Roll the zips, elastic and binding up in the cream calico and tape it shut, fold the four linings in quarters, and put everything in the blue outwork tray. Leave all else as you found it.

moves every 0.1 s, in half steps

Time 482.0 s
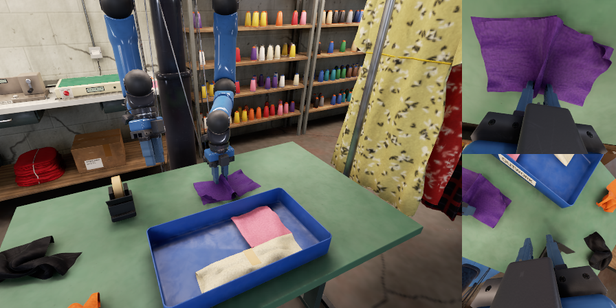C530 R444600410515593467464474410030e406581495 L489638442500600500412500453025e493575522

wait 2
L502498499
L504494493502500501497
L506494487500500500496
L508496486
L509498484
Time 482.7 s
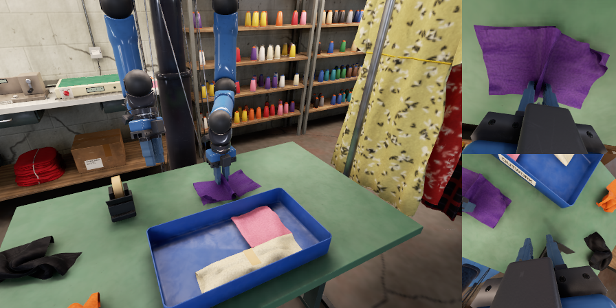C530 R444600410515593467464474410030e406581495 L491637439500600500412500453021e493574520

L510498482500500500497
L510498480
L510498480500500500497
L510498482
L508498486
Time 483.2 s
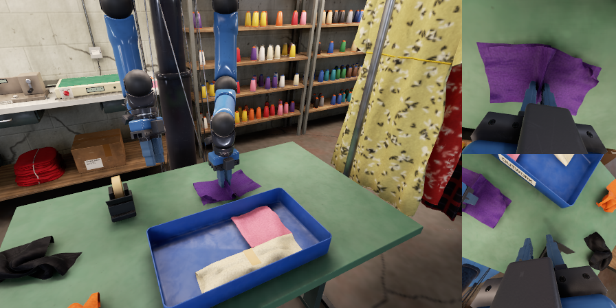C530 R444600410515593467464474410030e406581495 L494637434500600500412500453015e494571514

L507500490
L505500491
hold
hold
L500500500500500500495
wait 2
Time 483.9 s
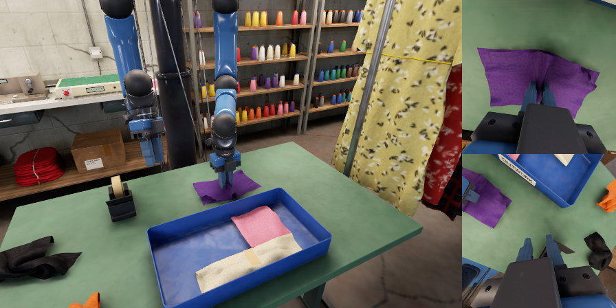C530 R444600410515593467464474410030e406581495 L494637433500600500412500453015e494570512

hold
L499498502500500500497
hold
L500500500500500500497
hold
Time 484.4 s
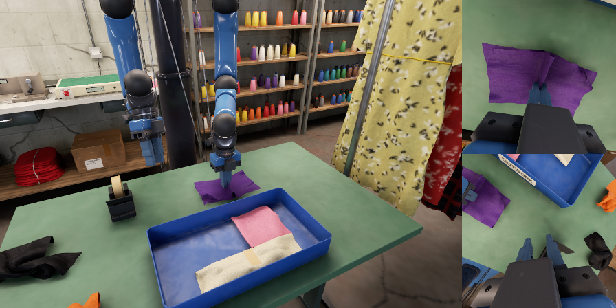C530 R444600410515593467464474410030e406581495 L494637433500600500412500453003e494570512

hold
L499500502500500500504
hold
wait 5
L500498500
L500494500
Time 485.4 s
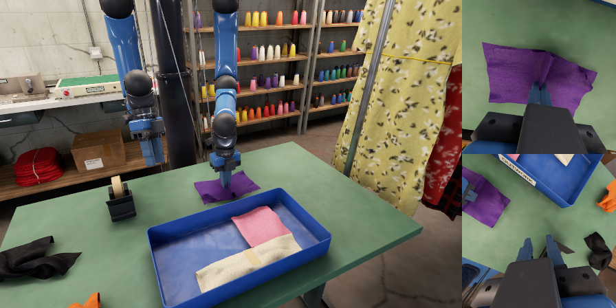C530 R444600410515593467464474410030e406581495 L494637433500600500412500453003e494570512

L501490498498500499500
L501486498
L500484500
L501480498498500499500
L502478499496502499500
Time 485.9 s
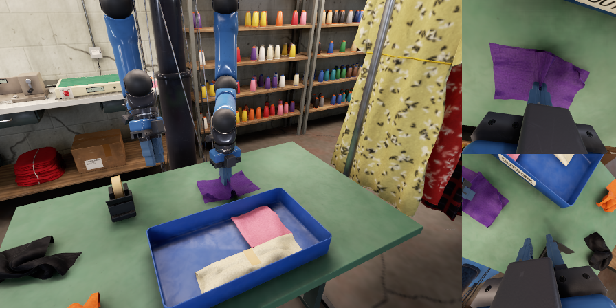C530 R444600410515593467464474410030e406581495 L495633433500600499412500453003e494570513

L503474497496502499500
L501470496496502499500
L501466496496502499500
L502462494496502499500
L504462495496500499500
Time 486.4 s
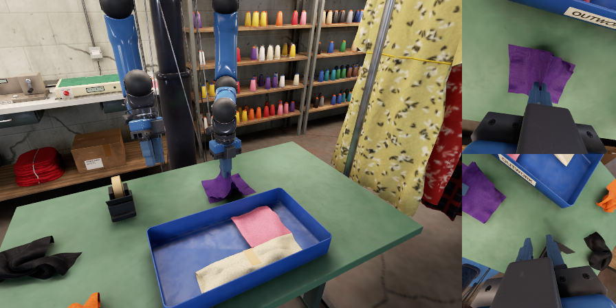C530 R444600410515593467464474410030e406581495 L495624431501600495411499455003e494571514

L503476497
hold
hold
hold
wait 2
L501480496495502503500
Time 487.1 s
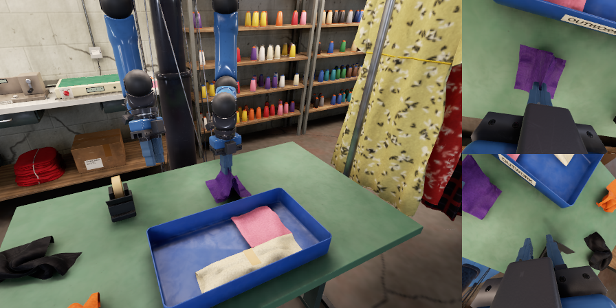C530 R444600410515593467464474410030e406581495 L495622431501600494411499454003e494571514

L502460492490502505500
L505454489490502505500
L510454488490502505500
L513448485489502509500
L513444483490502514500
